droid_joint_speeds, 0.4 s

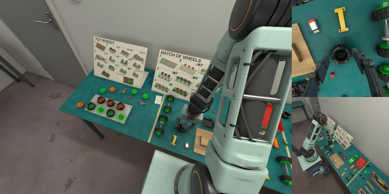R joints -13 38 -4 138 41 5 -31, 333 50 54, 0 1 -100, 0 100 1, 63. Torso joints 403. Base. Camera -13 160 768, 53 20 -82, 35 -94 0

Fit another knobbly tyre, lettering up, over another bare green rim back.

[0.15, 0.17, 0.14, -0.07, -0.02, -0.13, -0.05, 0.52, 0.000, 0.000, 0.000, 0.000]
